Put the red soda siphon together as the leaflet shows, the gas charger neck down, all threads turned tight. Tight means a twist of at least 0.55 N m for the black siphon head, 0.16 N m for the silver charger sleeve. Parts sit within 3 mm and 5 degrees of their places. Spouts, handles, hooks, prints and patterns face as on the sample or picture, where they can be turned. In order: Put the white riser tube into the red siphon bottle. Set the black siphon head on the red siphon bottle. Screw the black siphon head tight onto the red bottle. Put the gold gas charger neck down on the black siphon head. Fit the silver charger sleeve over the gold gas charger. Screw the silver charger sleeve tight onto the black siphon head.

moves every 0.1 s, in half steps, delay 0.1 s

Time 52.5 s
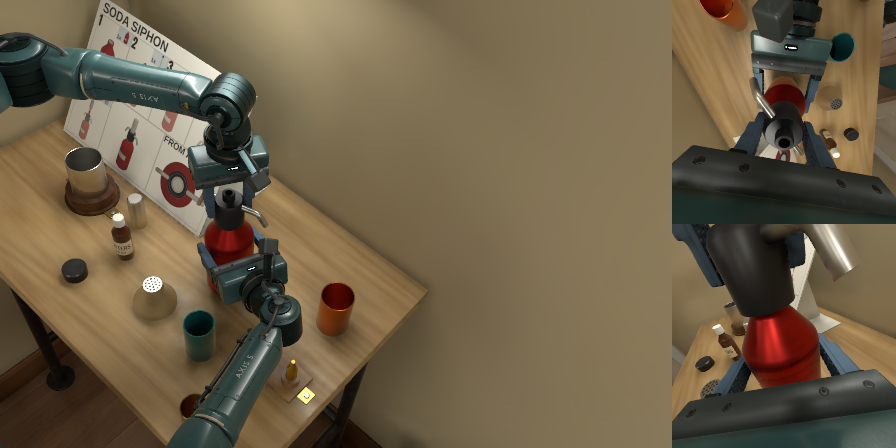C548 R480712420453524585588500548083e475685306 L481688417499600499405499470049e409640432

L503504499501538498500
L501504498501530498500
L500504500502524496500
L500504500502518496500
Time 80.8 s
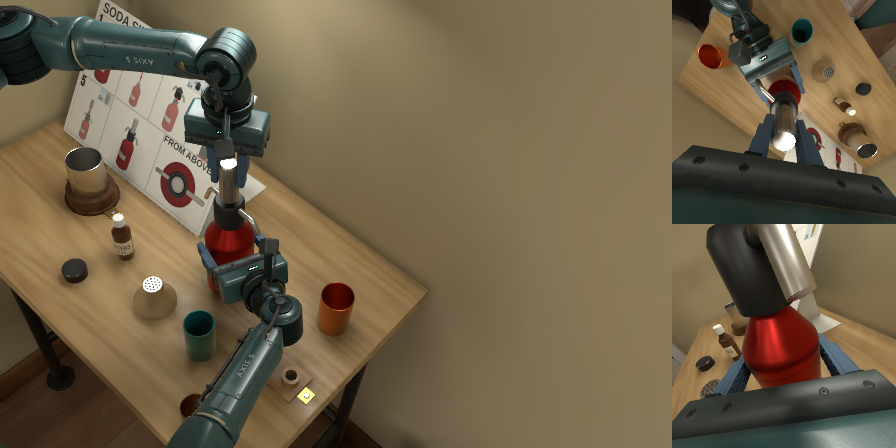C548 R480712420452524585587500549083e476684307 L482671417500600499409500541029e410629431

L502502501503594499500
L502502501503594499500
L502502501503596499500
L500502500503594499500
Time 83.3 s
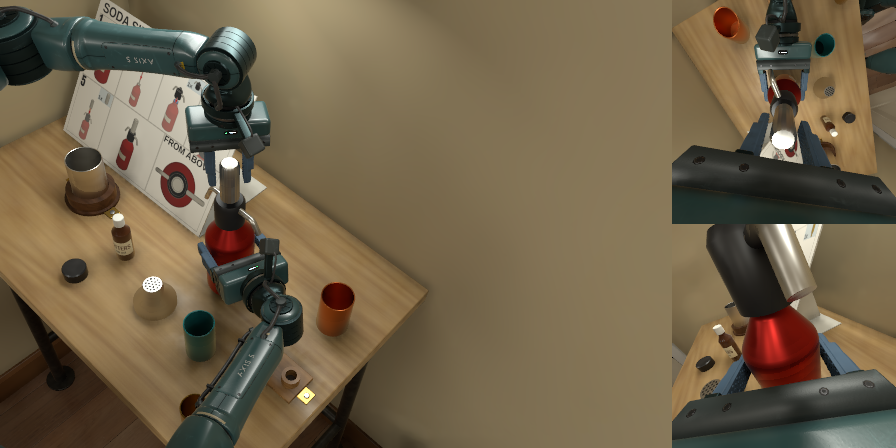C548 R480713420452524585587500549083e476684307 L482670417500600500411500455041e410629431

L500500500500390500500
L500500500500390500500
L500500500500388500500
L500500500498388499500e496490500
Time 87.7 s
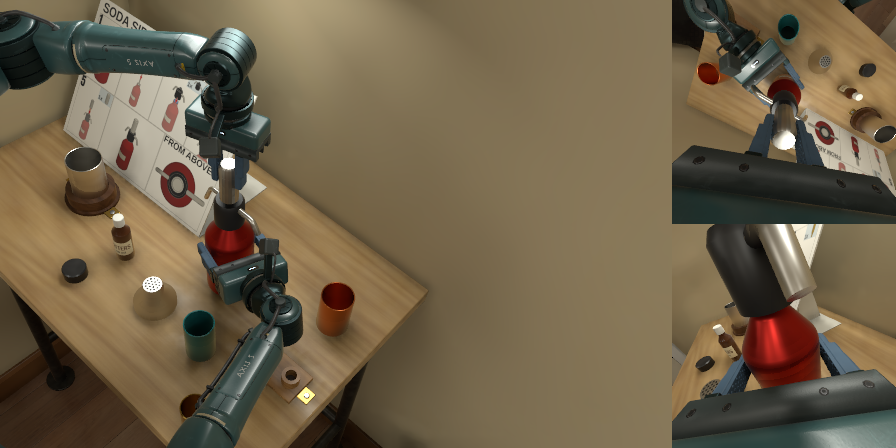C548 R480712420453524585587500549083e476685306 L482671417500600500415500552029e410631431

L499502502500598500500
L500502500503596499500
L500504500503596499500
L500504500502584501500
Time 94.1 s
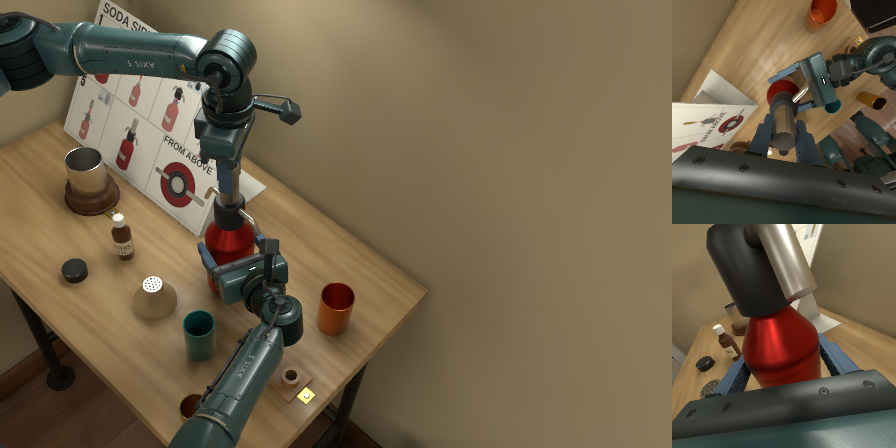C548 R480712420453524585587500549083e476685306 L482671417500600499465499406029e410632431

L499502502502596501500
L499504502504598502500
L499504502504596500500
L499502502503596499500
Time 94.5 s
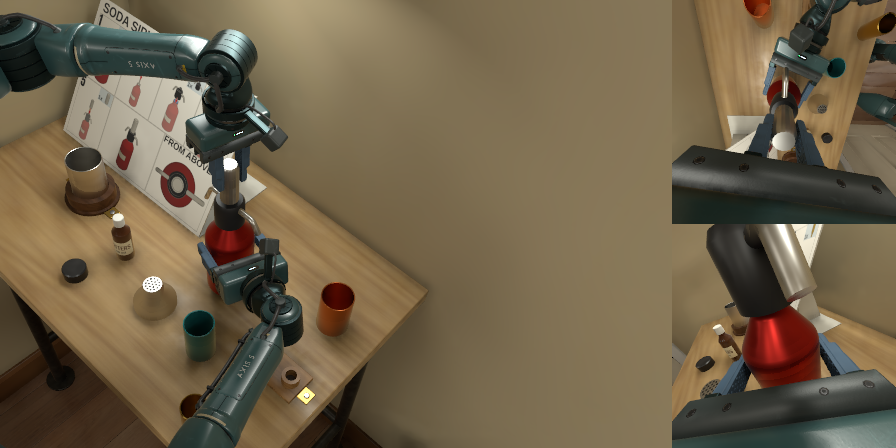C548 R480712420452524585587500549083e476685306 L482671417500600499413500451029e410632431

L501502503502598501500
L501504503502598501500
L501504503503596499500
L499502502503596499500
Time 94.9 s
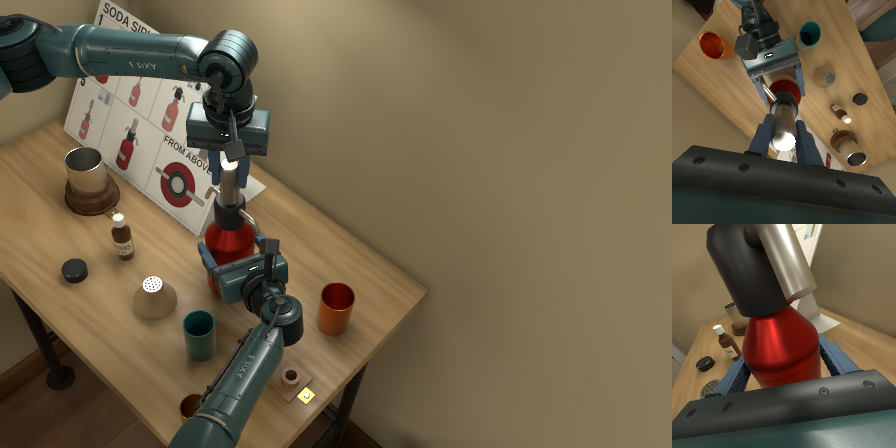C548 R480713420453524585587500549083e476685306 L482671417500600499402500520029e410632431

L499502502503596499500
L501502503503596499500
L502504501502598501500
L502502501502598501500
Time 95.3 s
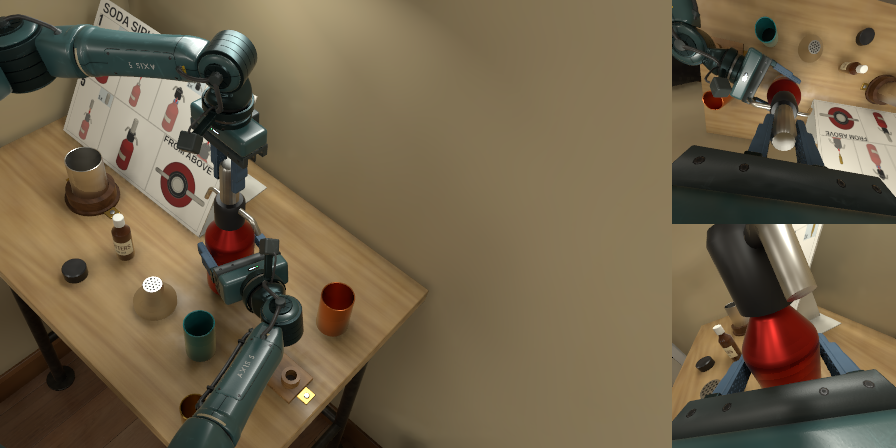C548 R480713420453524585587500549083e476685306 L482671417500600500439500579029e411633431

L499502502503596499500
L499502502503584499500
L502502501502550501500
L502502501
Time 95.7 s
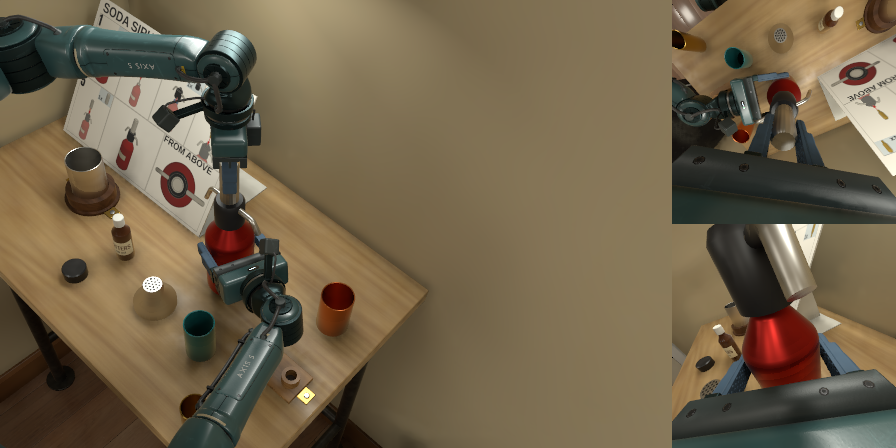C548 R480713420453524585587500549083e476685306 L482672417500600499491500600029e410633431

hold
hold
L500502500500500500512
hold
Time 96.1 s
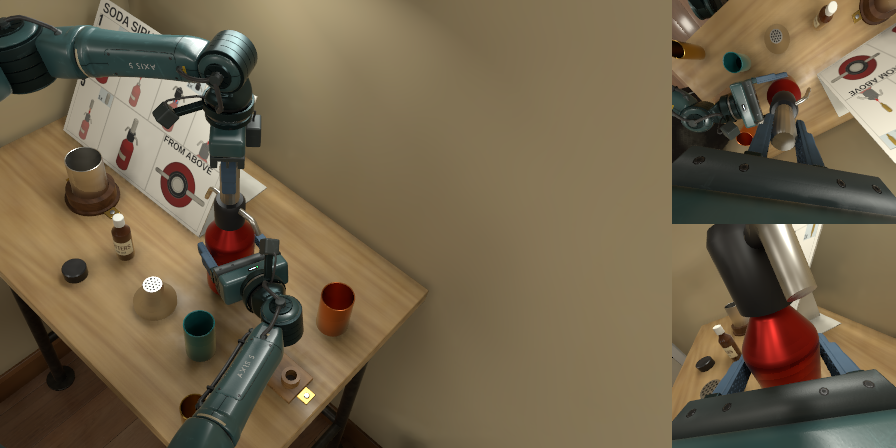C548 R480712420452524585587500549083e476685306 L482672417500600499492501600034e410633431

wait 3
L500500500
hold
hold
L500498500501454498500
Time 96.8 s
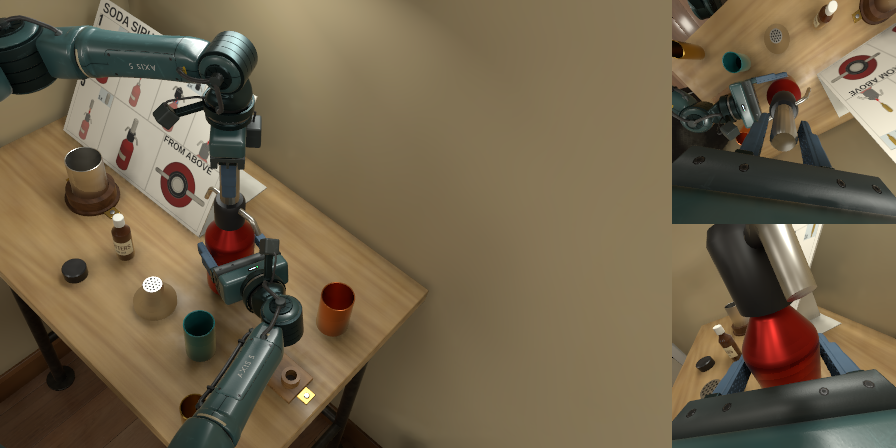C548 R480712420452524585587500549083e476685306 L482672417500600500492500600041e410633431

L500498500501408498500
L498498499500392500500
L498498499498388499500
L498498499498388499500
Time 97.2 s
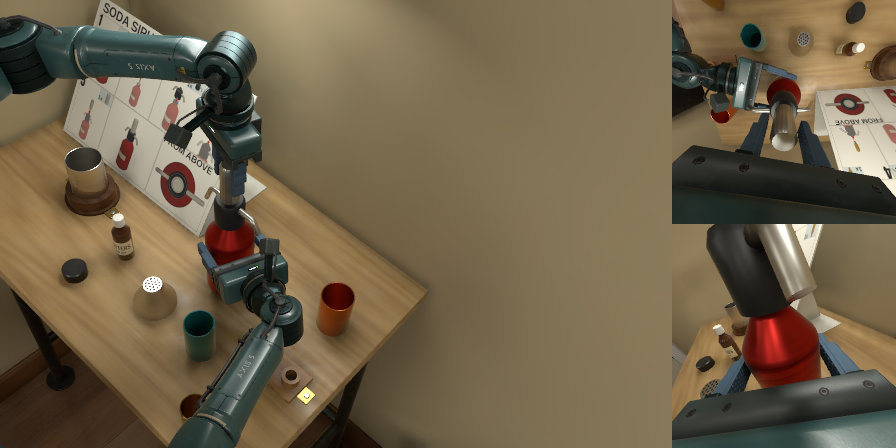C548 R480713420452524585587500549083e476685306 L482671417500600500421500561041e410633431

L500498500498390499500
L500498500498390499500
L500500500500390500500
L500500500500390500500e500492500
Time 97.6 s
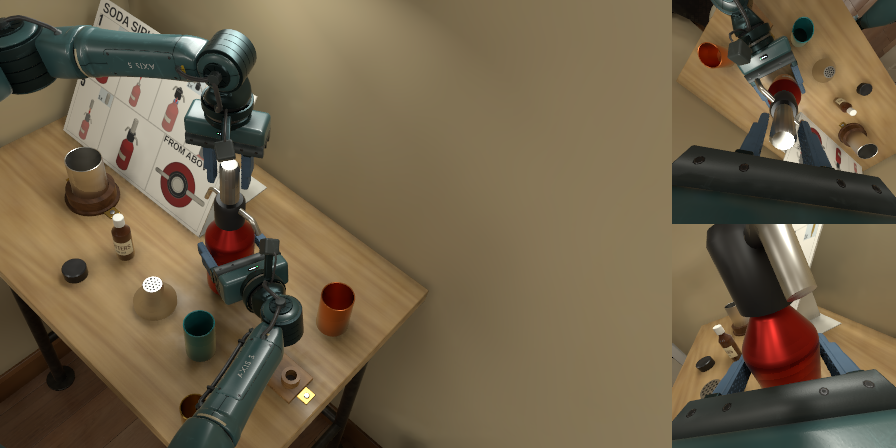C548 R480712420452524585587500549083e476685306 L482671417500600500400500495041e410633431

L500500500498390499500
L500500500499390497500
L498502499500388500500
L500500500500390500500
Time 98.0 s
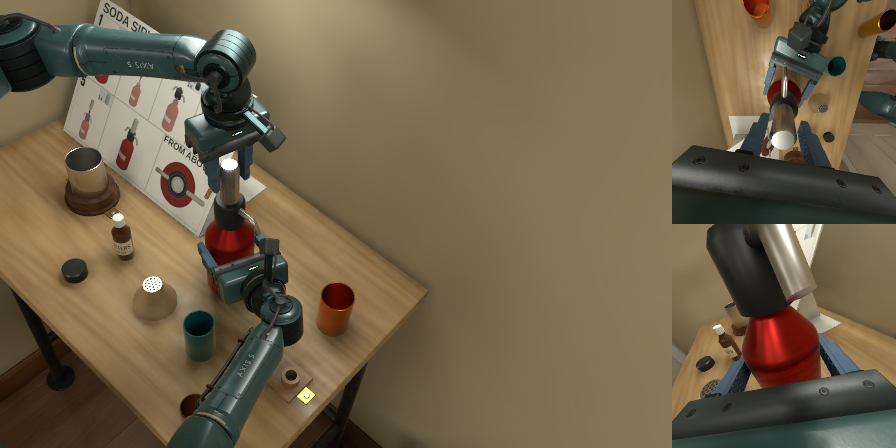C548 R480712420452524585587500549083e476684307 L482671417500600500443500418041e410632431

L500498500498388499500
L500500500499388497500
L499500502498388499500
L500500500498388499500
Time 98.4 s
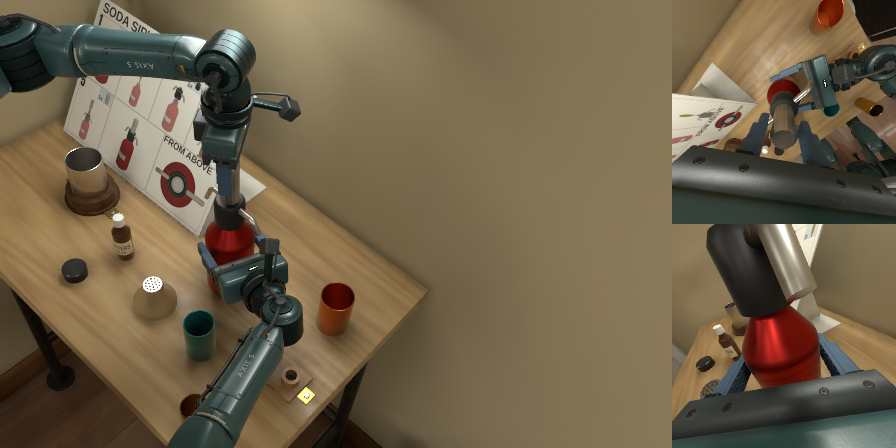C548 R480713420452524585587500549083e476684307 L482671417500600500521499402041e410633431

L500500500500388500500
L498500499500390500500
L500500500498388499500
L500500500498390499500e500492500
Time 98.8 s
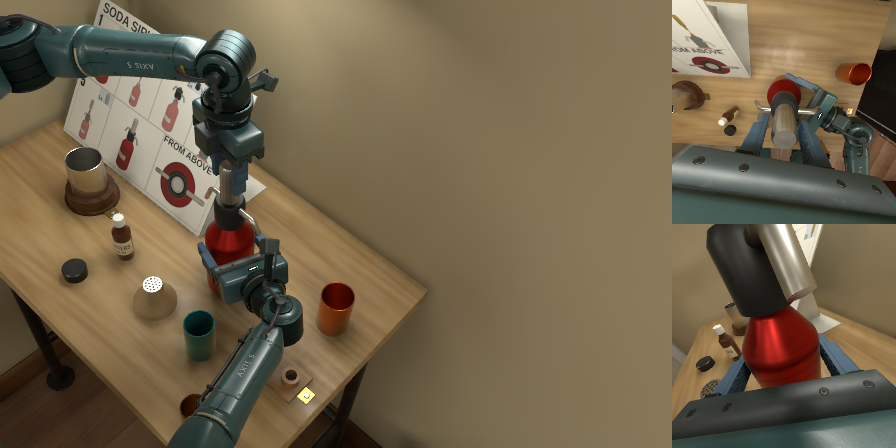C548 R480713420452524585587500549083e476684307 L482671417500600500580500440041e410633431

L500500500498396499500
L500498500500434500500
L500500500500476500500
hold
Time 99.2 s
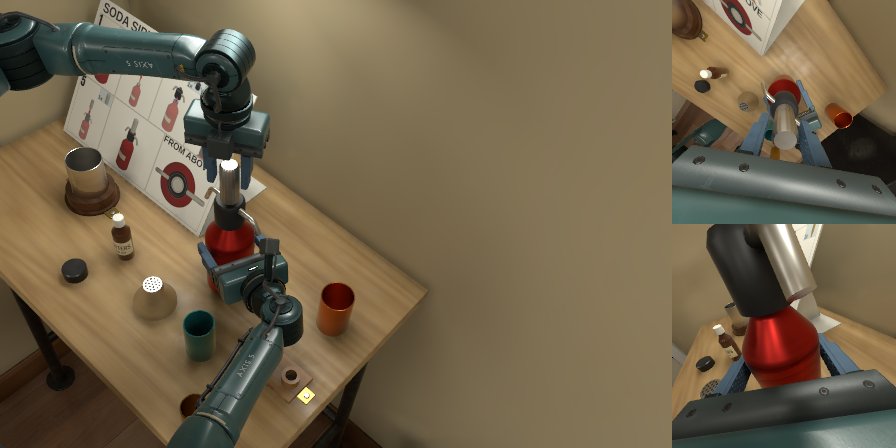C548 R480713420452524585587500549083e476684307 L482671417500600500599500486041e410632431

hold
L500500500500500500478
hold
hold
hold
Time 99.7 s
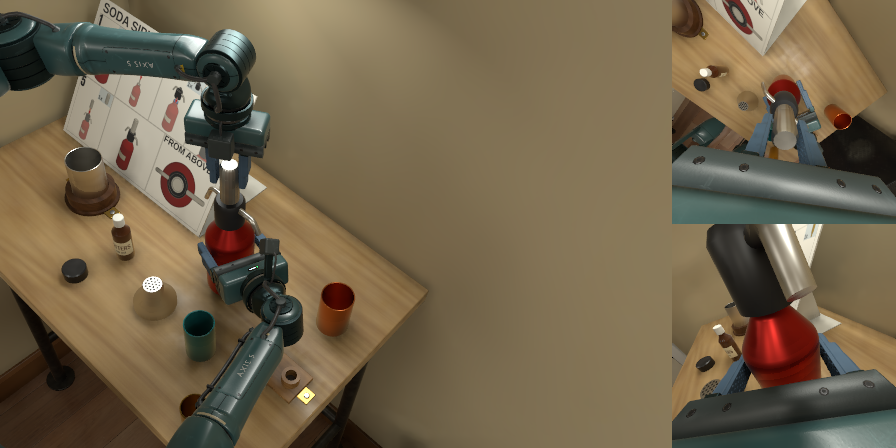C548 R480712420452524585587500549083e476684307 L482671417500600500599500486029e410632431

hold
hold
hold
hold
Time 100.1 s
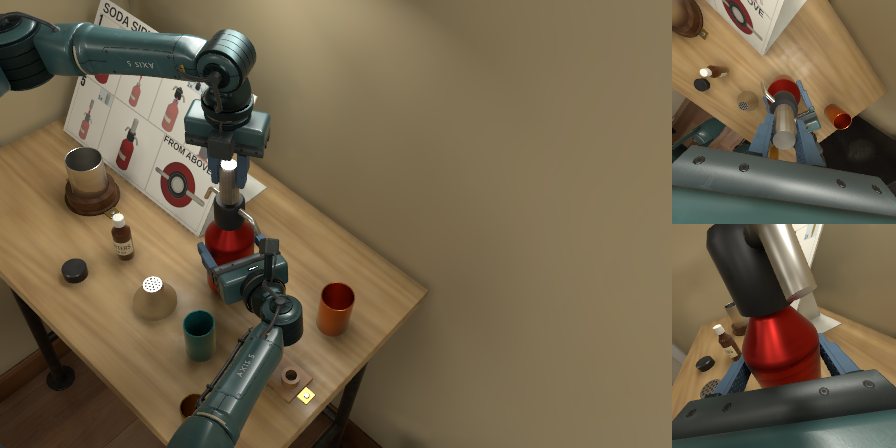C548 R480712420452524585587500549083e476684307 L482671417500600500599500486029e410632431

L500500500500522500500
L500502500500560500500
L498504499500586500500
L498504499502594501500
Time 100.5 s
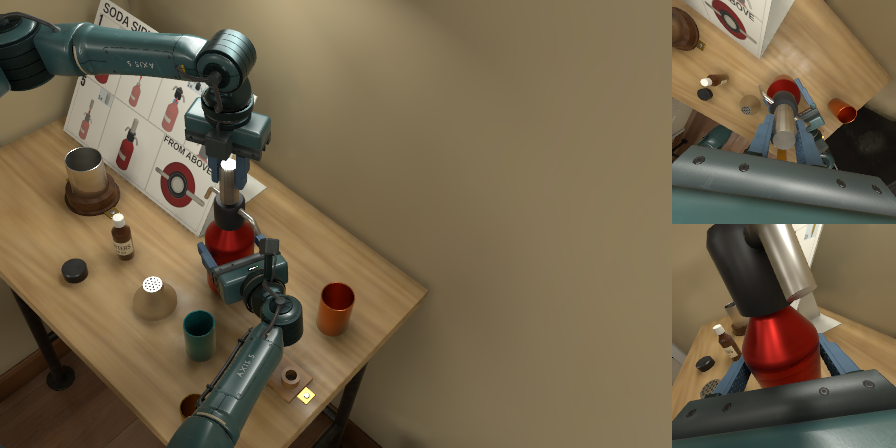C548 R480712420452524585587500549083e476684306 L482671417500600500587500451029e410632431

L500506500502596501500
L499506502502598501500
L499504502502596501500
L499504502502596501500
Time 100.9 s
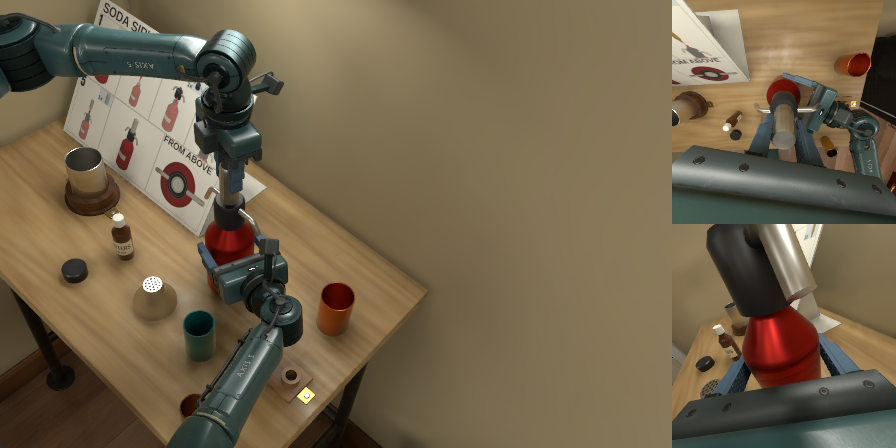C548 R480712420453524585587500549083e476684306 L482671417500600499542499409029e410632431

L500504500502596501500
L499504502503594499500
L499504502503596499500
L499504502503598499500
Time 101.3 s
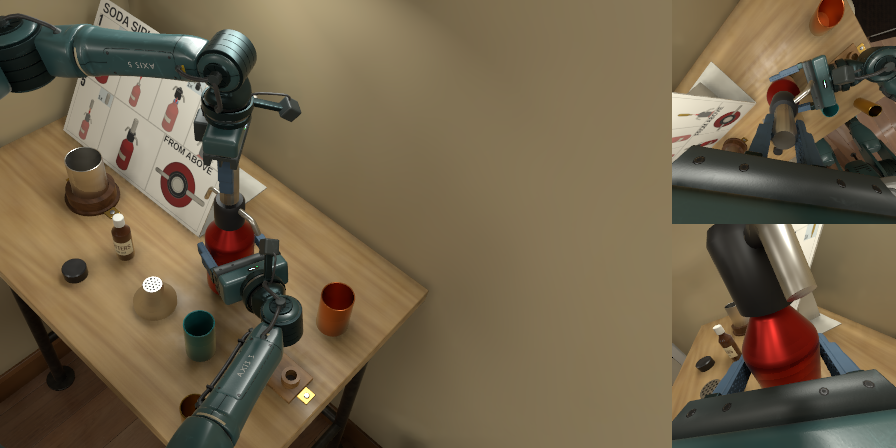C548 R480712420453524585587500549083e476684306 L482671417500600499474499403029e410633431

L500504500503598499500
L500502500503596499500
L500502500503596499500
L499504502503598499500
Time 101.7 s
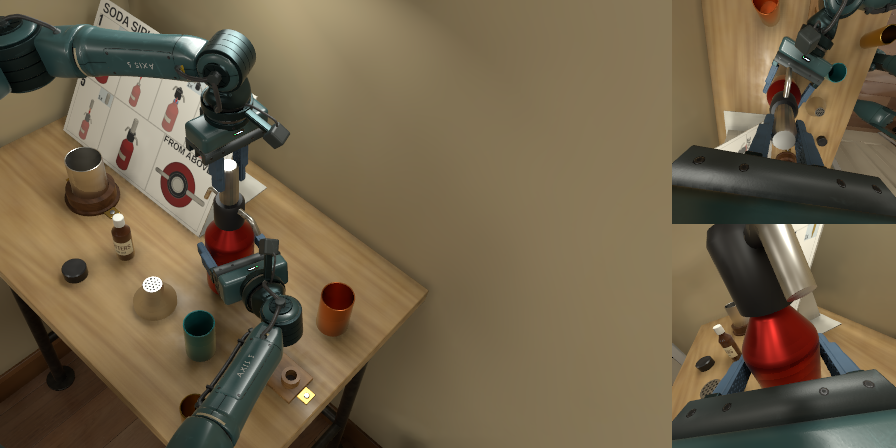C548 R480712420453524585587499549083e476685306 L482671417500600499417500444029e410633431

L499502502503598499500
L501502503503596499500
L502504501503596499500
L502504501503596499500
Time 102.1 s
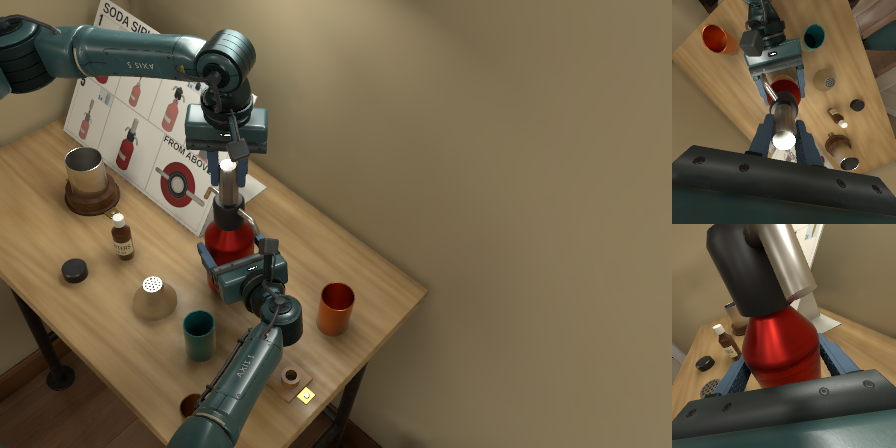C548 R480712420452524585587500549083e476684306 L482671417500600499401500511029e410633431

L500502500503596499500
L500502500503596499500
L500502500501590498500
L502502501501580498500
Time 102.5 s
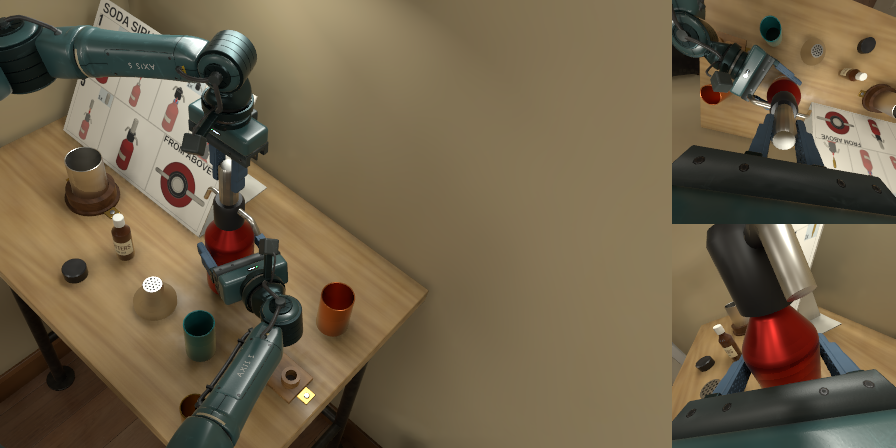C548 R480712420452524585587499549083e476685306 L482672417500600499432500573029e410633431

L502502501501566498500
L500504500501554498500
L500504500501546498500
L500502500501536498500
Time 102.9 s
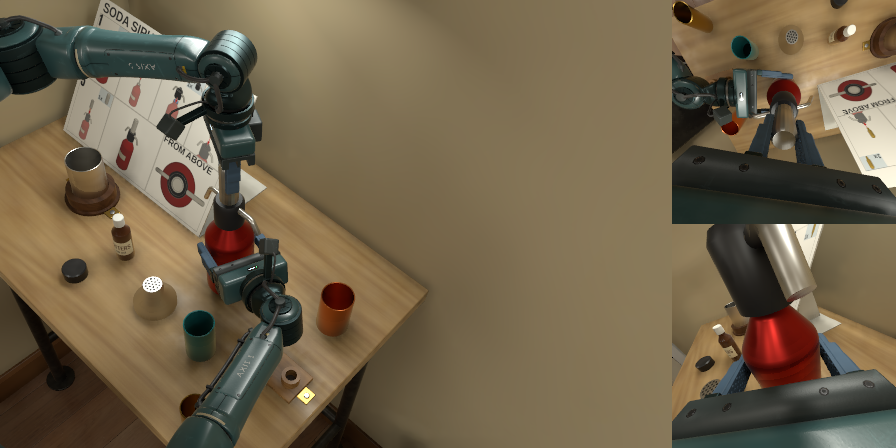C548 R480712420453524585587499549083e476685306 L482672417500600500474500597029e410633431

L502502501501528498500
L500504500501522498500
L500504500501514498500
hold
